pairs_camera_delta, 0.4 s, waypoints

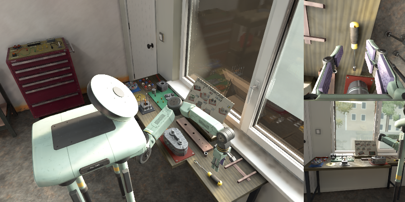R 390 374 1233, 4 80 60, -82 37 -43, 48. Base. Camera 1209, -4 -80 -60

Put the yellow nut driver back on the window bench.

done
